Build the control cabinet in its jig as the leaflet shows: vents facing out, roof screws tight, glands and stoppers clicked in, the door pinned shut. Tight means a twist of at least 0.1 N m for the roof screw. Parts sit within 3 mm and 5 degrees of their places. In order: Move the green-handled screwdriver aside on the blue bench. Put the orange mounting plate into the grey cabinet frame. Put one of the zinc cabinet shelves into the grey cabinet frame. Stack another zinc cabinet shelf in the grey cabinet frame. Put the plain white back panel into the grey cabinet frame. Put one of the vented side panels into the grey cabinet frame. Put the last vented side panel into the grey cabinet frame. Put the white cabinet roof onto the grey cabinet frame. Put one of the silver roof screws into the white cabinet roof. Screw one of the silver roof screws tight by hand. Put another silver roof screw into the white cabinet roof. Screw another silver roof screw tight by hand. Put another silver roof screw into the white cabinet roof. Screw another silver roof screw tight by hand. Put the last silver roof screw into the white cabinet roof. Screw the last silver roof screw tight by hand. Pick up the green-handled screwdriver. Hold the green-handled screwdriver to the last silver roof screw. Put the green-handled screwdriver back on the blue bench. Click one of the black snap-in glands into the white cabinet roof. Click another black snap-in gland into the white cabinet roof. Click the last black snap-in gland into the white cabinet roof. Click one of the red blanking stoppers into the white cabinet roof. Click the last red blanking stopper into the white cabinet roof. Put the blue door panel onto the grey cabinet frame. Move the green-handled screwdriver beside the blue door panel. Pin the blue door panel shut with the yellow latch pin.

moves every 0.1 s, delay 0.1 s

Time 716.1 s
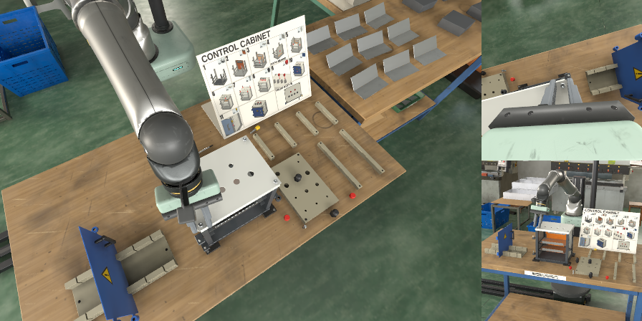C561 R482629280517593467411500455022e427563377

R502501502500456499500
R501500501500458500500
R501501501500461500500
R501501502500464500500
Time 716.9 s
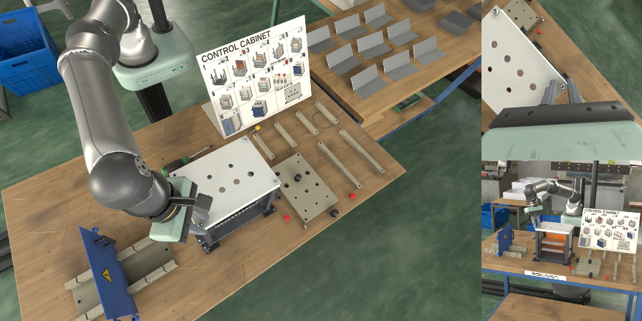C561 R483629281537593497492500400022e422583364

hold
hold
R500500500500502500500
R500500500500510500500
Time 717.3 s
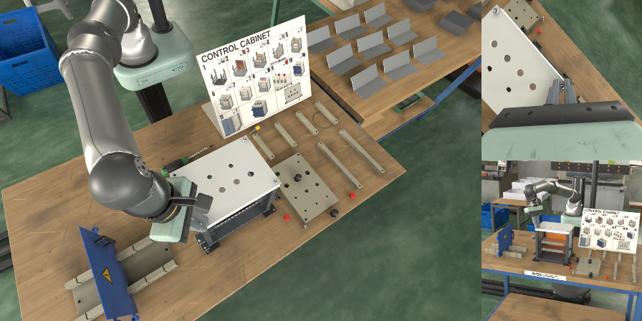C561 R483629281537593497492500400009e423584364

R499500500500519500500
R499500499501524500500
R499500499501527500500
R499500499501530500500
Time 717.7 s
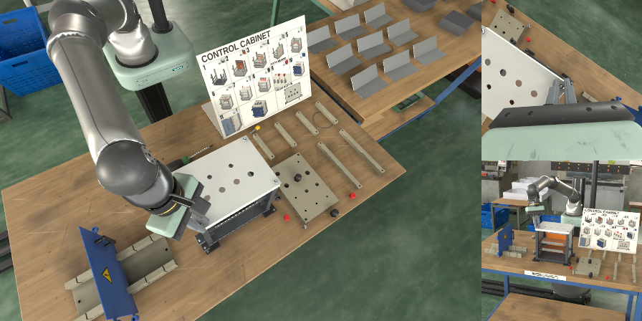C561 R482629280535593486463500407009e419575367

R499500500501532500500
R499500500500533500500
R498500500500535500500
R498500500501536500500e518492512
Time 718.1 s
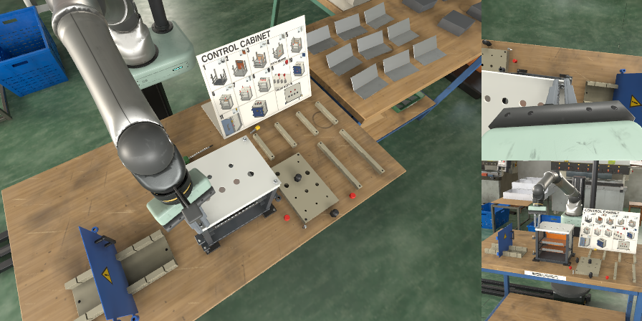C561 R482629280524592471423500436009e421565373

R498500500501536500500
R498500501501536500500
R498500501501535500500
R498500501501534500500
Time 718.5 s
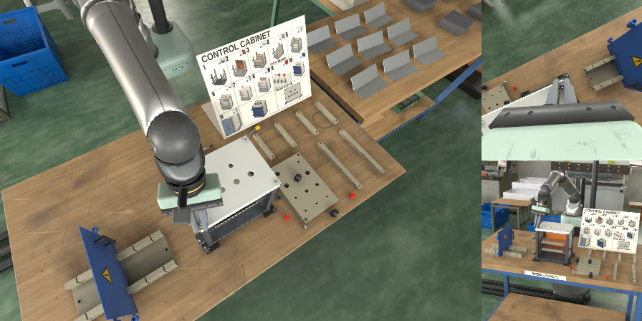C561 R481629279503593463400501492009e433564378

R499500502500533500500
R499500502500531500500
R499500502501529500500
R499500502501526500500
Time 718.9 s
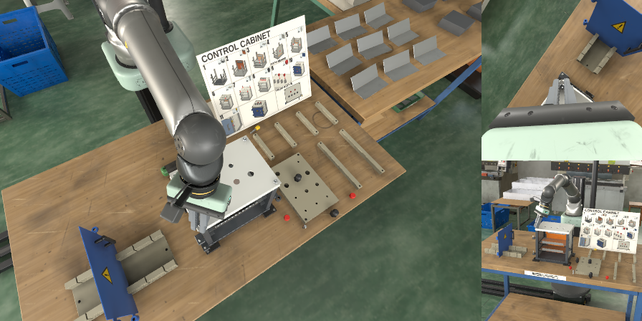C561 R480629279488593465406501534009e440570378

R500500502500522500500
R500500502500513500500
hold
hold
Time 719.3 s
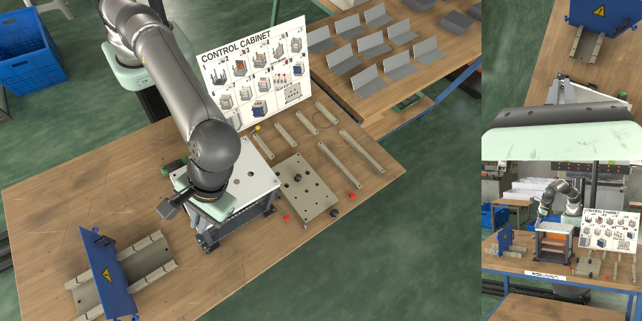C561 R480629279479593469418500557009e446581375

R501500501500500500514
R501500501500500500507
hold
hold
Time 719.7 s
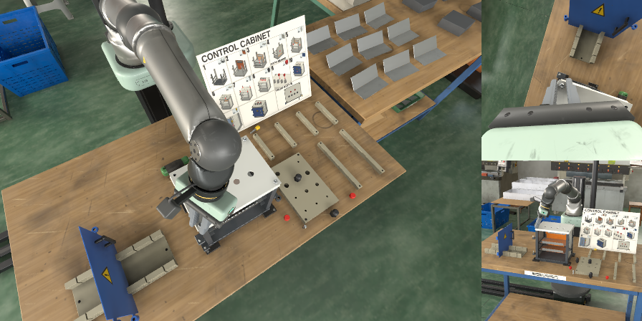C561 R480630280479593469418501557016e446581375

R500500500500498500505
R501500500500487500500
R502499500500474500500
R501498500500466500500
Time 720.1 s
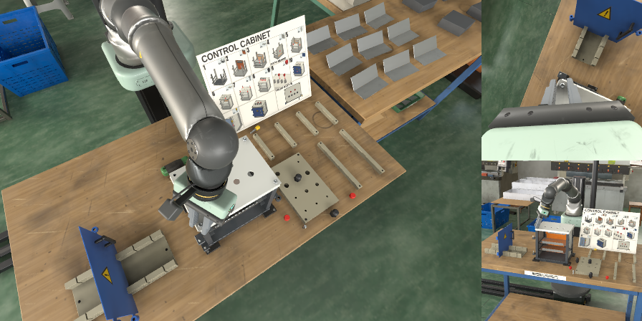C561 R480630280483593467411500545021e445577377

R502499499500462500500
R502499500500460500500
R502499500500457500500
R502499500500456500500e465495488
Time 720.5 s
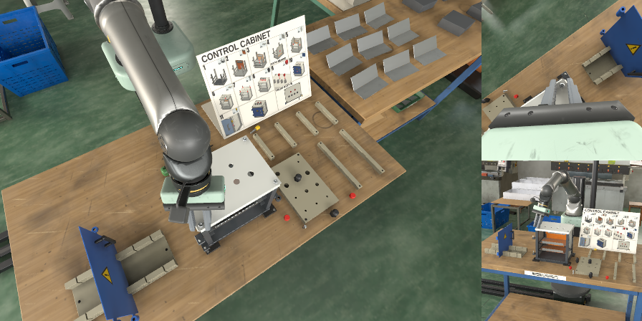C561 R481629280504593463401500488021e435564379

R503500501501455499500
R502500501501455499500
R502501502500456500500
R501501502500458500500
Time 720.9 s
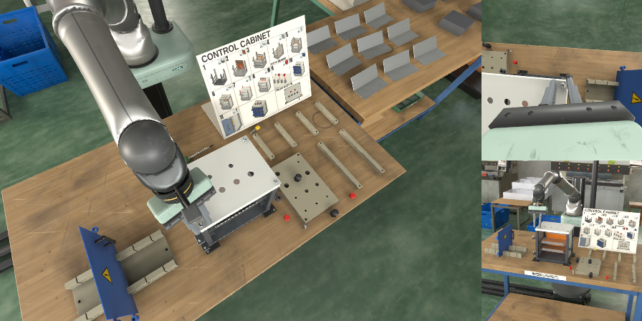C561 R482629280527593475431500428021e421565373

R501501502500461500500
R500501501500465499500
R501501501500469500500
R501501501500482500500
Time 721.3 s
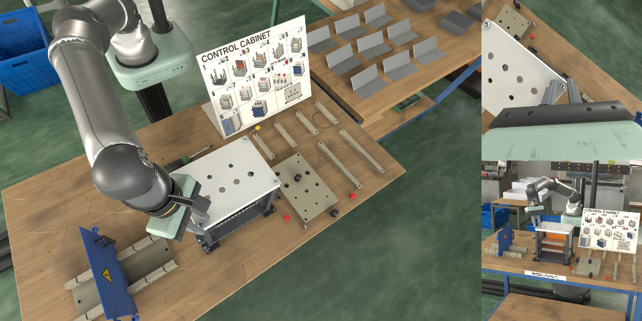C561 R482629281537593493481500402021e419578366

R501502501500494500479
hold
hold
hold
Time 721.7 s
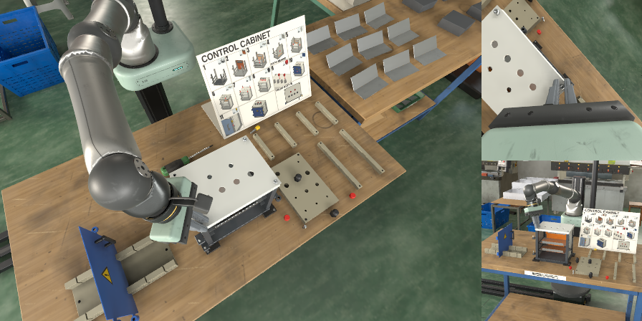C561 R483629281538593497492500400009e423584364

R499500500500502500500
R499500500500510500500
R499500500500519500500
R499500499500524501500
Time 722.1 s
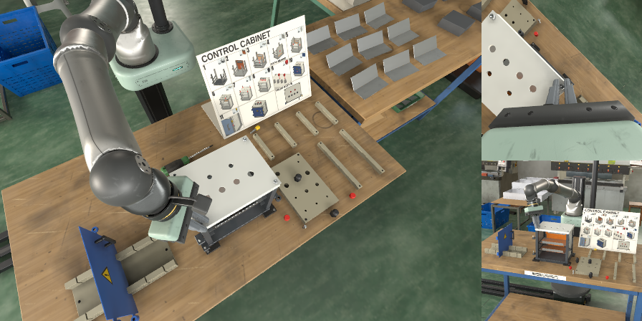C561 R483629281537592491478500403009e419578366

R499500499501528501500
R499500499501531500500
R498500500501532500500
R498500500501534500500
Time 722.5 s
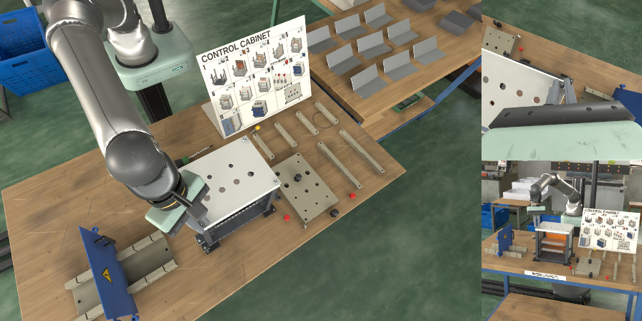C561 R482629280531592478442500418009e418570370

R498500500501535500500
R498500500501536501500
R498500501501537501500
R498500501500537500500
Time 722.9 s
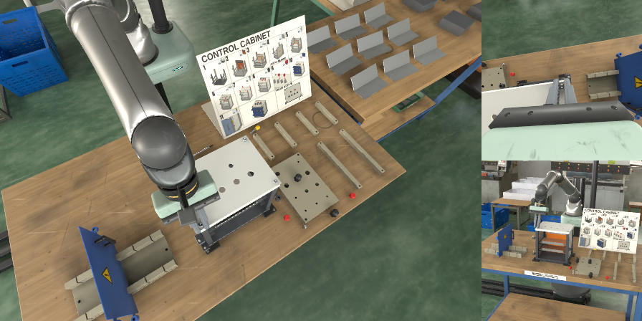C561 R482629279515593466409500459009e425564376

R498500502500536500500
R498500502500534500500
R498500502501533500500
R499500502501531500500
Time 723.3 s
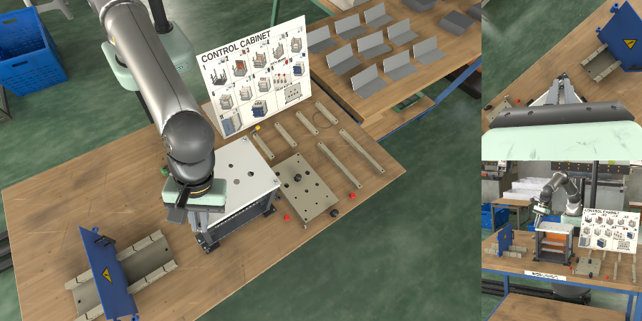C561 R480629279494593463401500517009e439568379

R499500502500529500500
R499500503500526499500
R500500502500523499500
R500500502500514500500
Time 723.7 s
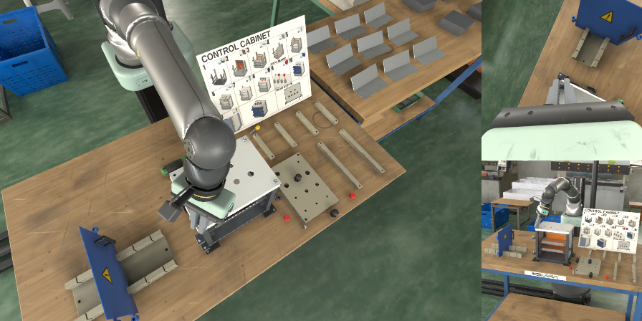C561 R480629279480593468415500553009e446580376

R501500502500505500500
hold
hold
R501500502500500500514
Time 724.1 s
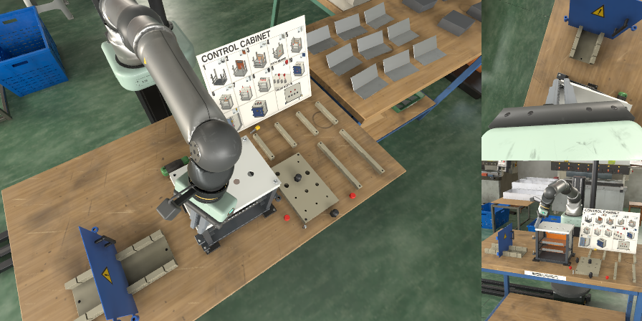C561 R480629279479593469418500557009e446582375

R501500502500500500507
hold
hold
R500500499500494499505
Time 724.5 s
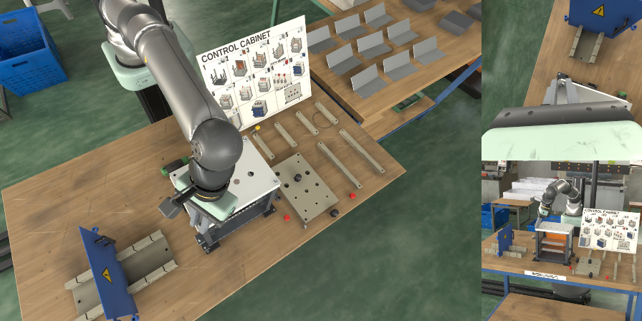C561 R480630280479593469418500557016e447581376

R501499499500481499500
R501498500500471500500e480465507
R502498500500465500500
R502499499500462500500
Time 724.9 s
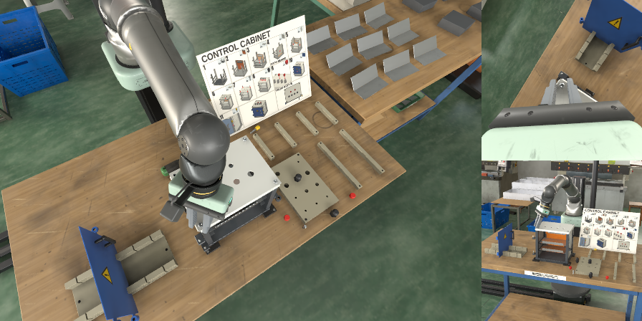C561 R481629279492593464402500520021e439568378

R502500500500462500500
R502501501500464500500
R502501500500467499500
R501500500500476499500
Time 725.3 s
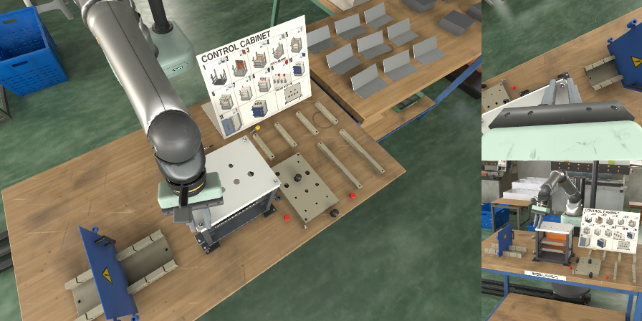C561 R481629280510593464404500472021e430563378

R500500500500489500500
R501500500500498500479
hold
hold
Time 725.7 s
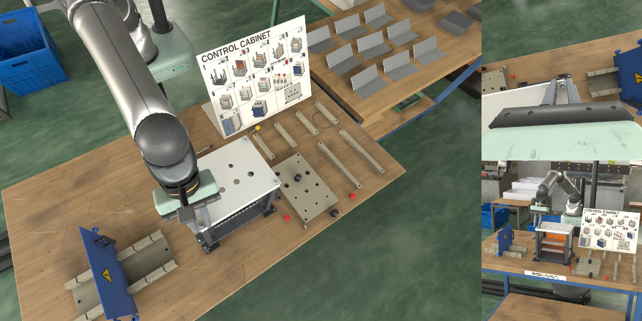C561 R482629279516593466410500457010e426563377

hold
R500501500500505500500
R499501500500514500500
R499501500500522500500
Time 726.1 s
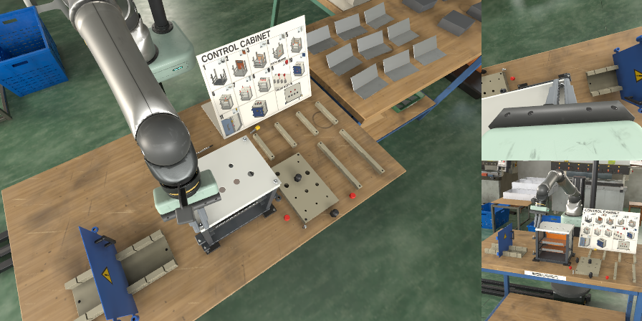C561 R481629280513593465406500467009e428563377

R499500500501527500500
R499500500501529500500
R499500500500531500500
R498500500500532500500
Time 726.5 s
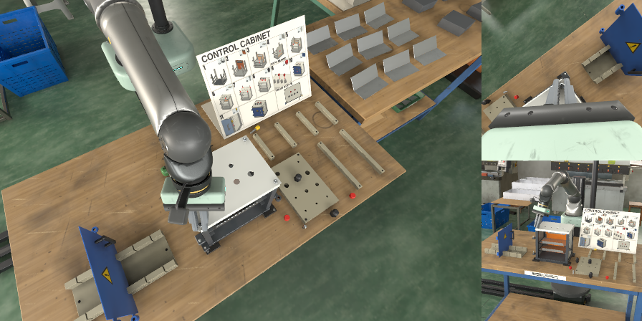C561 R481630279498593463400500504009e435565379

R499500501500531500500
R499500501500528500500
R499500501500525500500
R499500501500518499500
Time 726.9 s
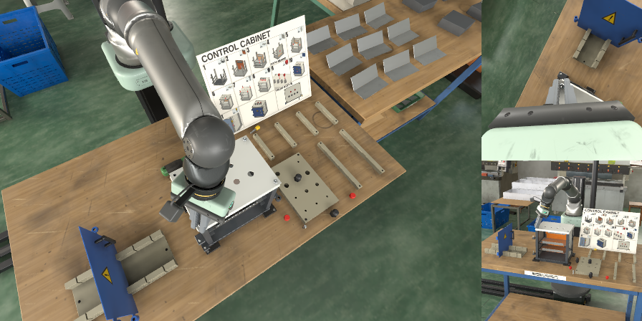C561 R480630280482593468412499547010e444575377

R500500500499509499500
R500500500
hold
hold
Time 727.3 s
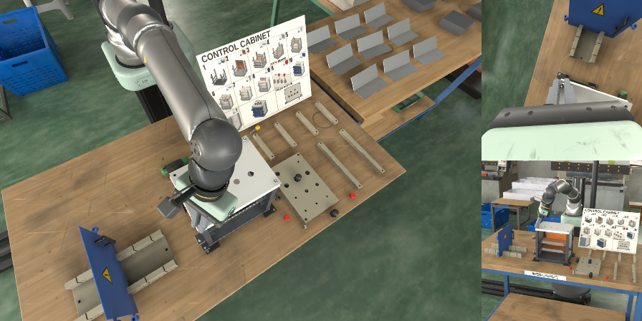C561 R480629280479593469418500557009e446581376

R500500500500499500514
R500500500500499500512
hold
hold
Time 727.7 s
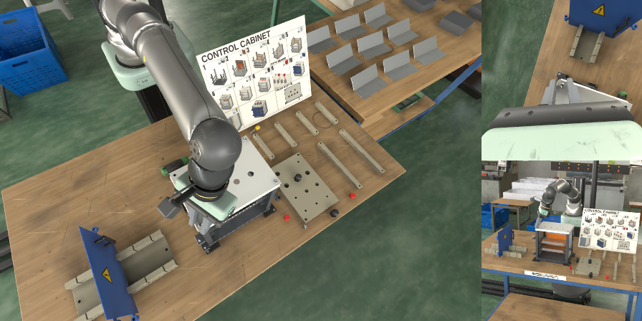C561 R480629280479593469418500557021e446581376

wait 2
R500492503
R499484506
R498477510
R497473513
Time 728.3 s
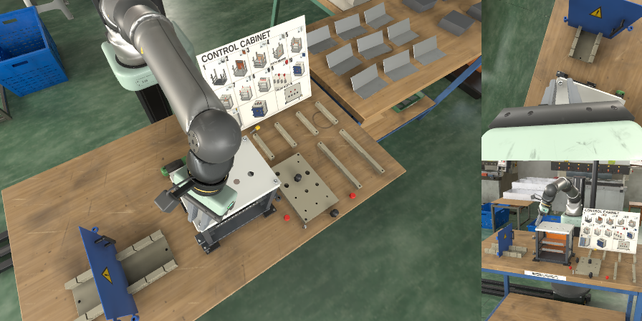C561 R480623282479593469418501557021e445575378

R495467517
R495466518
R496473514
R497482509
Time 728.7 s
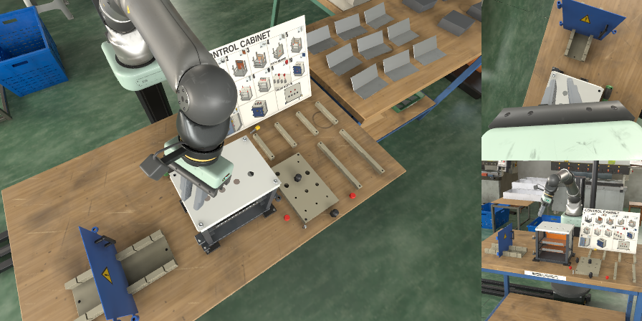C561 R478611289479593469418501557021e444565383

R499491505
hold
hold
hold
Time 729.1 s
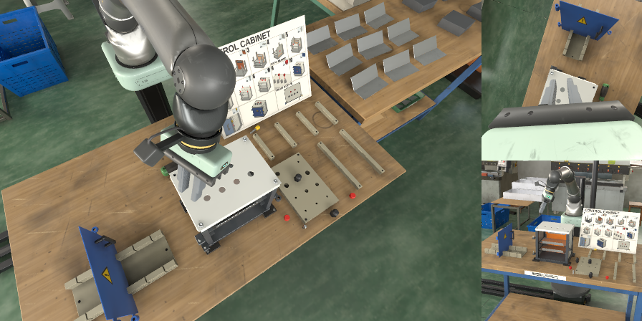C561 R478607291479593469418501557021e443562386

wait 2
R502501499501497502500
R504503499501493503500e500504496
R507505499500490504500e499501498
R508504499500486506500e502502499
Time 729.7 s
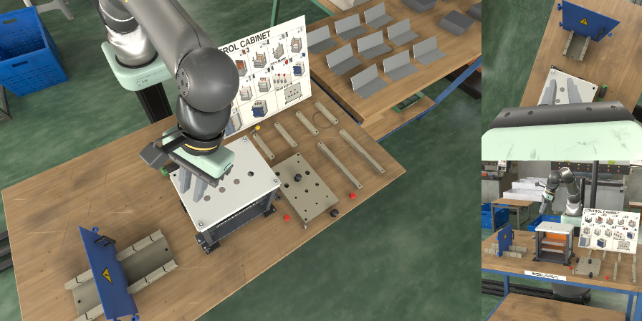C561 R479608290479592468414497551021e443563385

R510506498501483507500
R513507497501480508500
R515508498501477510500
R518508498501474512500e506508498
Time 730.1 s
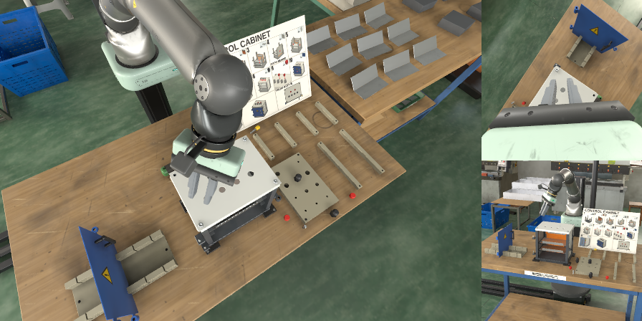C561 R483611289478591464405488529021e444565384

R520508498501471513500e505507497
R521509497501469514500e506508498
R525509498501467515500e508510499
R526509498501466517500e508510499
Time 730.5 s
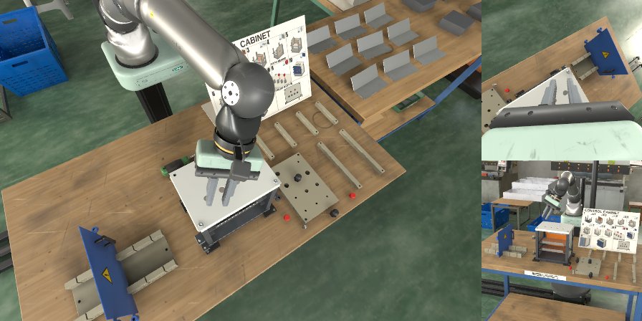C561 R493615288478586455408466480021e448569383

R527508499501464518500e508510499
R529508499501463519500e508510500
R530508500500463520500e509511500
R531506500499462521500e508510500
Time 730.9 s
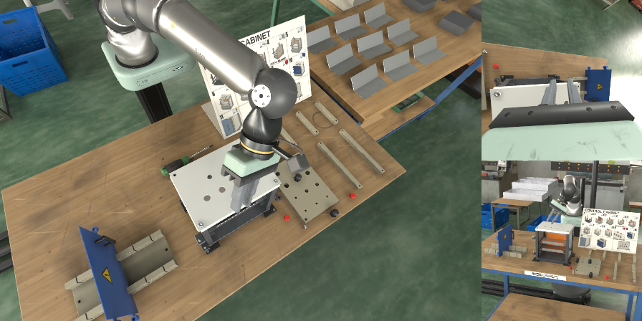C561 R504618288481582447438448441021e451573383

R532505501498462522500e508511500
R532504502497463523500e508510500
R532505503497464523500e508510500
R532503503496465523500e507510501
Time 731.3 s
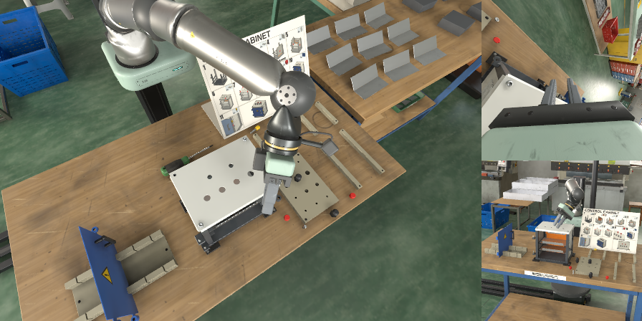C561 R519621288489575435508435424021e456579383

R531502503495466523500e507510501
R530501503495467523500e506511501
R528500503494469522500e506509501
R527500504493471521500e505508500
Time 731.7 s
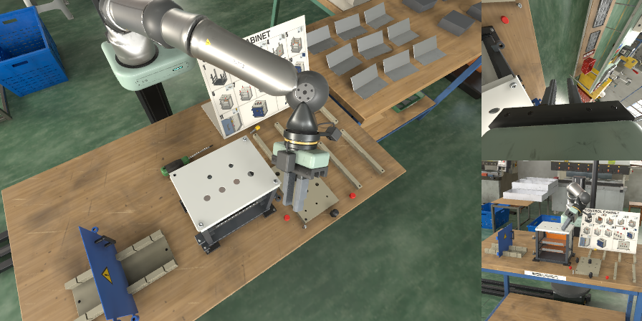C561 R531621289498569428559443443021e459583383

R526499505493474521500e505509502
R523499505493476520500e505508502
R521499504492478518500e503507500
R518498503492480516500e502506499
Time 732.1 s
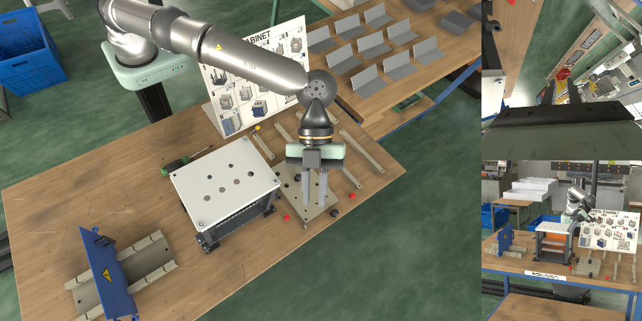C561 R544621291509562422593467484021e462588384

R516499503493483515500e503506500
R515498503494485514500e504507502
R513498503495487512500e503505502
R509499502495490509500e501503499
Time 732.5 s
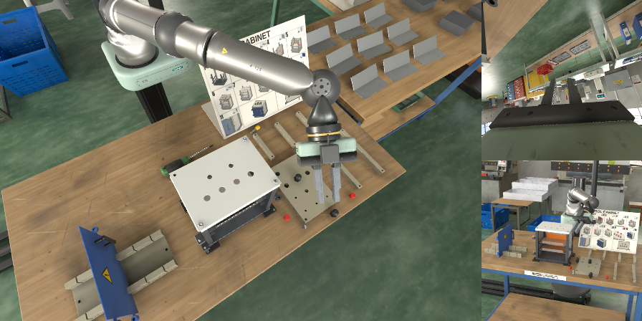C561 R550620292515557419599486508021e463590384

R507499502496492507500
R505499501497494505500
R504499501498497503500
hold
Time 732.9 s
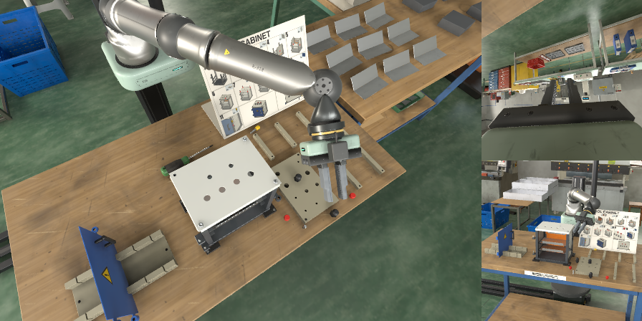C561 R554620293519554418598500522021e464591385

hold
hold
R500508500
R501518500
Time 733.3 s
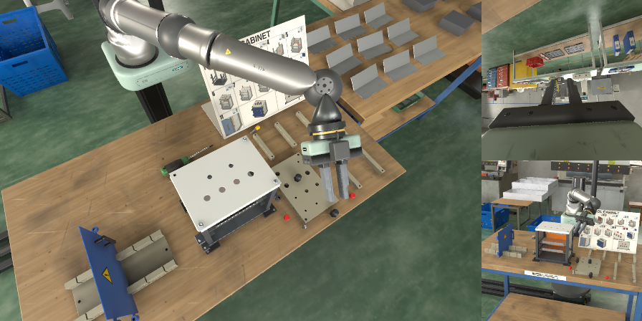C561 R554620293518554418598500522021e464592385

R501528500500499500500
R502535501e495512493
R501538501e497517493
R502539501500500499500
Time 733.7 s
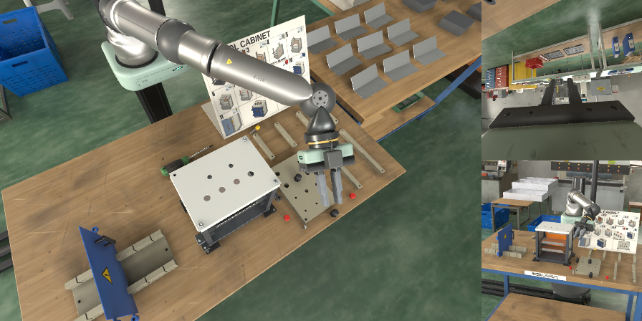C561 R554631293519554418597500523021e463595383

R502538501
R502538501499499500500
R501536501
R500533501500500500503
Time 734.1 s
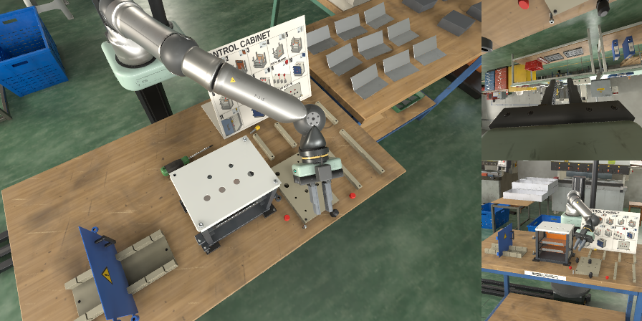C561 R555650294520553418597500524021e464604381

R500526500
R500521500500499500496
R499517500
R499517500
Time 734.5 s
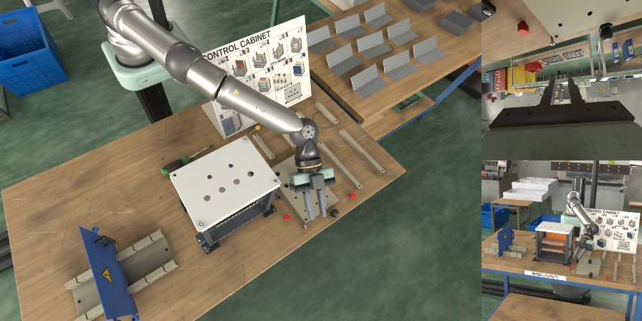C561 R555661294521553418597500524020e464609381

R500517500
R499516500e500512499
R499513500
R499510499
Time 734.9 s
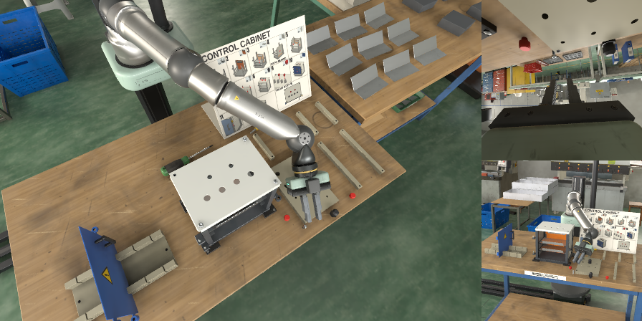C561 R555669294521554418597500524020e465614381

R500505500
hold
hold
hold
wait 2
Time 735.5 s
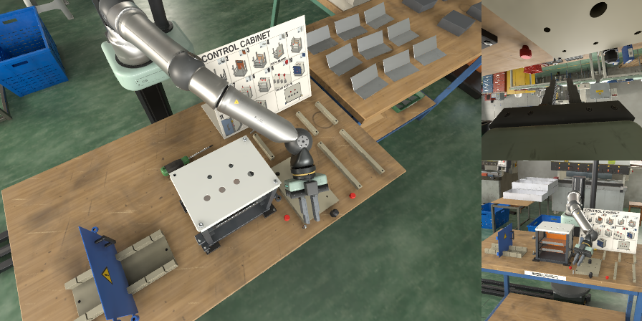C561 R555671294521553418597500524020e465615382

hold
R498505498
R496510495500501500500
R495512494
R497511496
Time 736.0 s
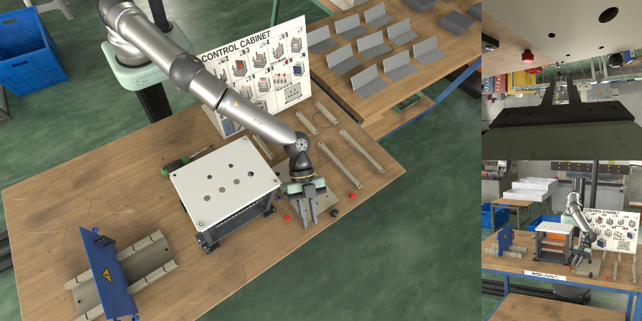C561 R554673292520553418597500523020e465616382

R497510497
R498508499
R499504500
hold
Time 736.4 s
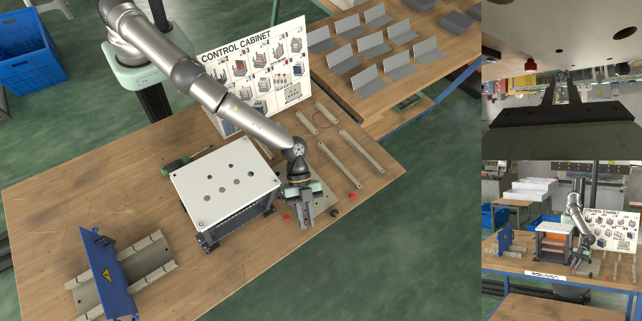C561 R552677291520553418597500523020e465619382

hold
R500500500
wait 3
R500503499499500500500
R500505499
R501506499
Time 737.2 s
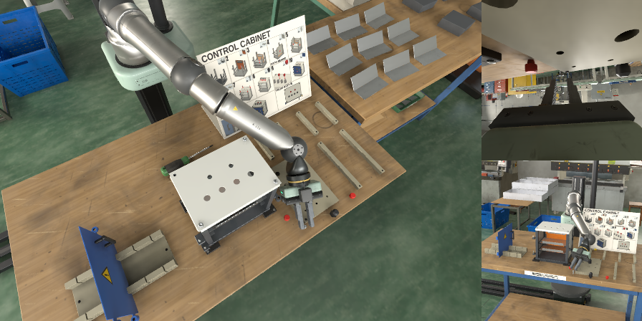C561 R552678291520553417597500523020e466621382

R500506499
R500506499
R500505499
hold
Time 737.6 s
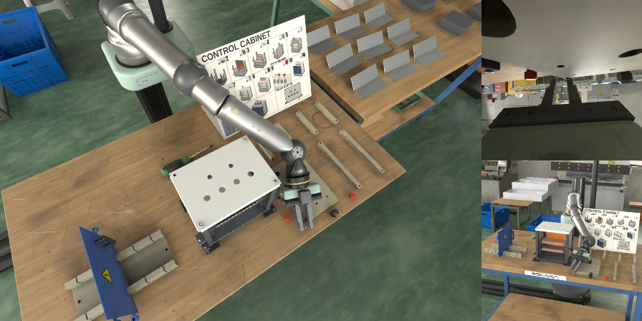C561 R553680291520553417597500524020e466623383

hold
R500500500500500500480
hold
hold
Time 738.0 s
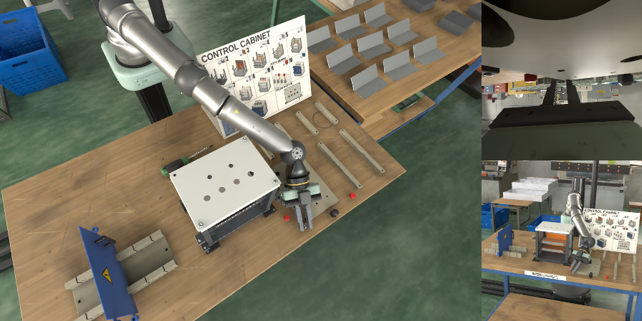C561 R553681291520553417597500523010e467623383

hold
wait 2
R501495501
R502490502
R502486502
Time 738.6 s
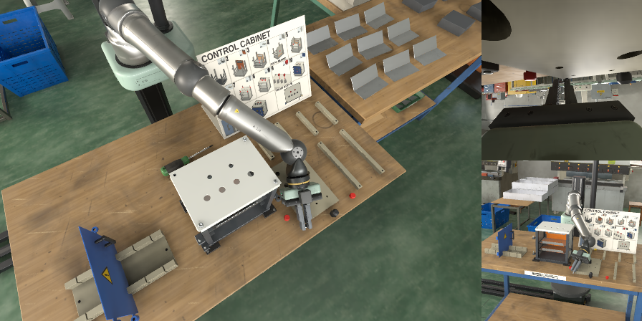C561 R553680291520553417597500524010e467623383

R503484501
R503482503
R504479505
R503474504e496485496
